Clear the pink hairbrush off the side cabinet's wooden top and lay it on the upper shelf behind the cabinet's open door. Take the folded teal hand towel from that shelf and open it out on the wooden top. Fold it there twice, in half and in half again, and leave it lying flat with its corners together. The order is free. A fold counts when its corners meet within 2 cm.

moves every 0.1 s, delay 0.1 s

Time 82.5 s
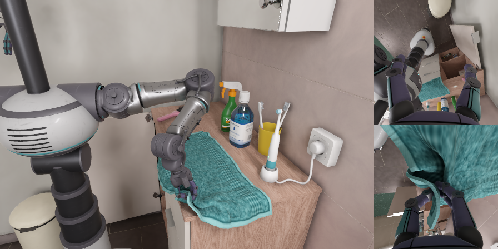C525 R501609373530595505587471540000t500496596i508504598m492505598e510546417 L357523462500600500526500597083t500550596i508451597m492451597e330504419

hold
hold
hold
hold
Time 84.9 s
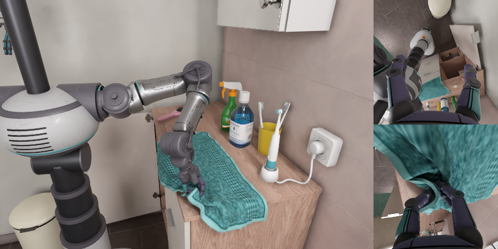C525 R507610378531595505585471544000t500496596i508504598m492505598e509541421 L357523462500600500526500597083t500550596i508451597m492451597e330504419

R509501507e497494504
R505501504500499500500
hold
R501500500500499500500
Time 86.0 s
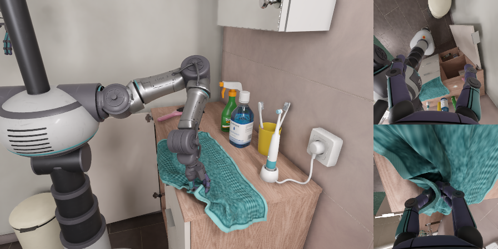C525 R510610380530595505583471547000t500496595i508505598m492505598e507537423 L357523462500600500526500597083t500550596i508451597m492451597e330504419

Rt500479501i500517499m500517499
Rt500485501i500512500m500511500
Rt500490500i500505500m500504500
hold
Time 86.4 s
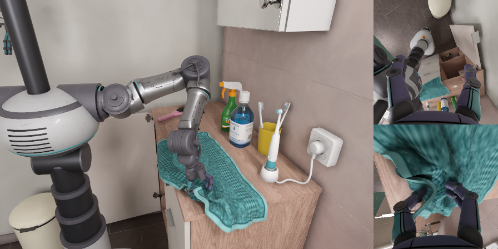C525 R510610380530595505583471547029t500480595i508520596m492521597e507537423 L357523462500600500526500597083t500550596i508451597m492451597e330504419

R499500499
Rt500495501
R498500499t500501501i500497500m500497500
R497500498t500508499i500494499m500494499
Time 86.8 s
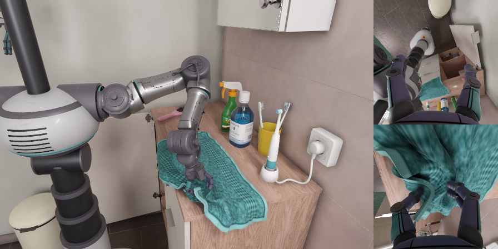C525 R510610380530595505583471547033t500477595i508521597m492521597e507537423 L357523462500600500526500597083t500550596i508451597m492451597e330504419

R497500498t500512497i500490498m500491498
R498500498t500509498i500493498
R498500499t500504500i500496500m500496500
R497500499t500491503i500508502m500507502
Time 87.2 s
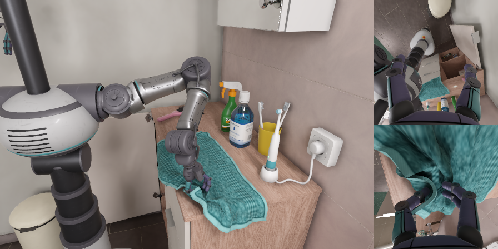C525 R509610379530595505583471547015t500487594i508513595m492514595e508538422 L357523462500600500526500597083t500550596i508451597m492451597e330504419

R497499498
R496499496m500507501
R493499494t500495500
R489498492t500496500
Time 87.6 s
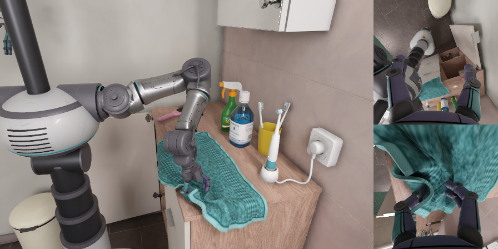C525 R508609379530595505583471547028t500480596i508520597m492520597e508539421 L357523462500600500526500597083t500550596i508451597m492451597e330504419

R488495491499498500500t500496500
R488491492498495501500
R490485495497491502500t500499500
R493478499495485503500t500501500
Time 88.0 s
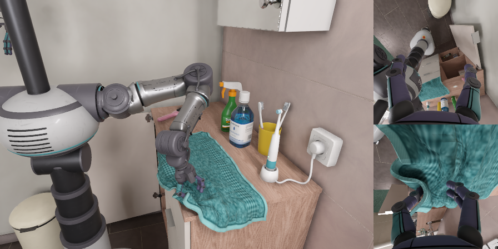C525 R503607375530595505582472550033t500476596i508521597m492521597e509542419 L357523462500600500526500597083t500550596i508451597m492451597e330504419

R496477502495484503500
R498482502496487503500
R500490501497492502500t500501500
R500496501
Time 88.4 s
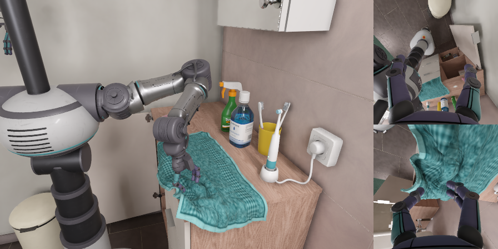C525 R501598375524597504570480569032t500477596i508521597m492521597e508539424 L357523462500600500526500597083t500550596i508451597m492451597e330504419

R500499501500499500500
hold
hold
hold
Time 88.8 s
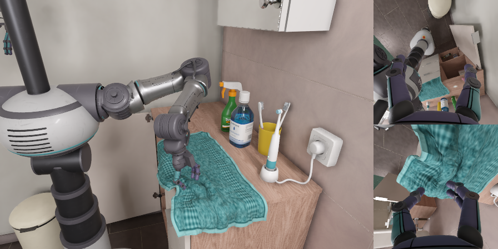C525 R501598376524597504569480570032t500478596i508521597m492521597e507538424 L357523462500600500526500597083t500550596i508451597m492451597e330504419

hold
hold
hold
hold
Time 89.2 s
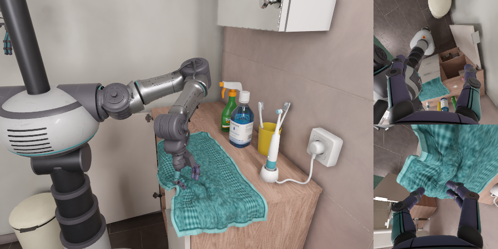C525 R501598376524597504569480570032t500478596i508521597m492521597e507538424 L357523462500600500526500597083t500550596i508451597m492451597e330504419

hold
hold
hold
hold
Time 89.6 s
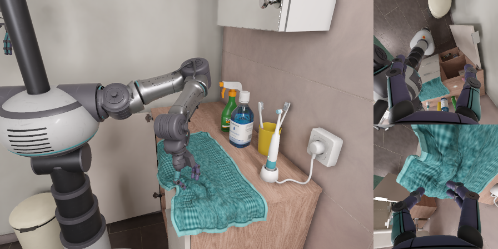C525 R501598376524597504569480570032t500478596i508521597m492521597e507538424 L357523462500600500526500597083t500550596i508451597m492451597e330504419

hold
hold
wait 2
R501499503499497500500
R502497508498492501500t500499500i500502500m500502500
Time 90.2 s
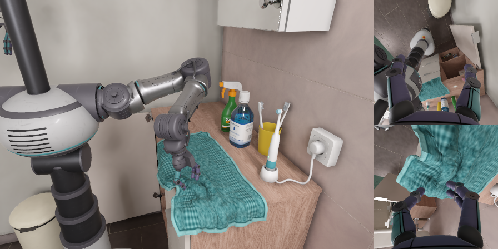C525 R501598376524597504568480570032t500478596i508521597m492521597e507538424 L357523462500600500526500597083t500550596i508451597m492451597e330504419

R503495516497485502500t500497500i500504500m500503500
R505493523496479502500m500503500
R506492529495473502500
R507491532494470503500
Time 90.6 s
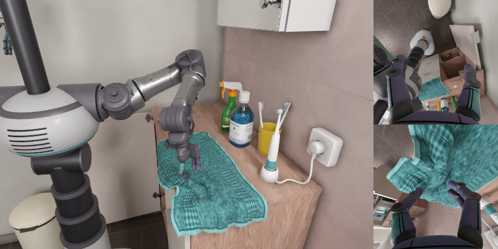C525 R503596383521598504549486586037t500475596i508524597m492524597e504534430 L357523462500600500526500597083t500550596i508451597m492451597e330504419

R507492533494469503500e473482531
R508493534495468502500
R508494534496468500500
R508497534498468499500
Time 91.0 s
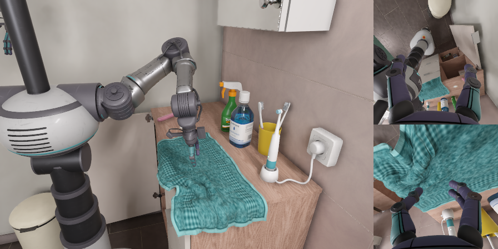C525 R506593398515599505505494600038t500475596i508525597m492524597e493526444 L357523462500600500526500597083t500550596i508451597m492451597e330504419

R508500535499468498500
R508501535500468497500
R508501535500468497500
R508502535501468496500
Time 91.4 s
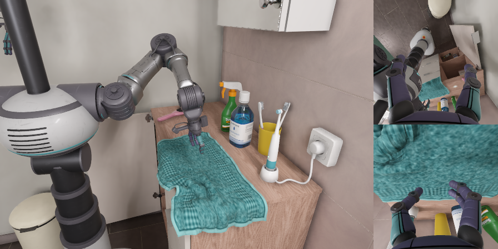C525 R509592413515598510459497591038t500475596i508525597m492524597e483524452 L357523462500600500526500597083t500550596i508451597m492451597e330504419

R508502535501468496500
R508502534501468497500
R508503535501468497500
R508504536502468497500
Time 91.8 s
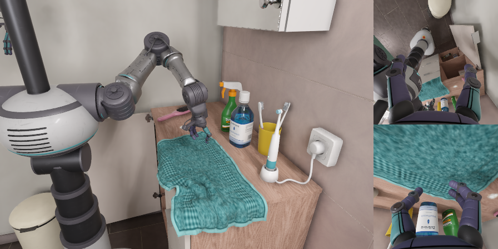C525 R513594428513597518422499562038t500475596i508525597m492524597e476523455 L357523462500600500526500597083t500550596i508451597m492451597e330504419

R509506538504469498500
R509508541506469499500
R510511544508470500500
R510513545509471501500
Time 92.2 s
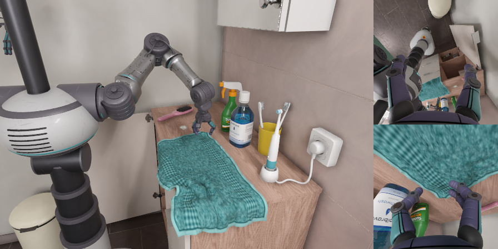C525 R516597445505596529402499520038t500475596i508525597m492524597e475524457 L357523462500600500526500597083t500550596i508451597m492451597e330504419

R510513541509473502500
R508511536508476502500
R506508526506483501500
R503505516504490501500
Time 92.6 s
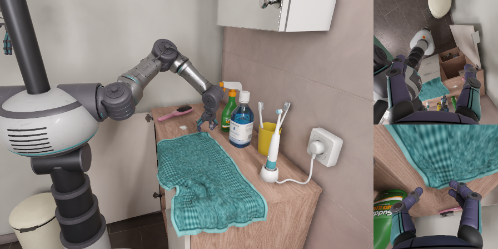C525 R520602462489591539402496482038t500475596i508525597m492524597e480529456 L357523462500600500526500597083t500550596i508451597m492451597e330504419

R502502507502495500500
R501500502
hold
hold
R501503499499502501500
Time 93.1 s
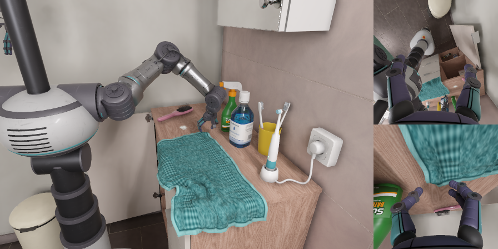C525 R520603465486590541403496476038t500475596i508525597m492524597e482531456 L357523462500600500526500597083t500550596i508451597m492451597e330504419

R503507498498504501500t500502500i500498500m500499500
R506512497497506502500t500505499i500496499m500496499
R507515497496507503500t500501500i500499500m500499500
R506517497496506502500i500499500
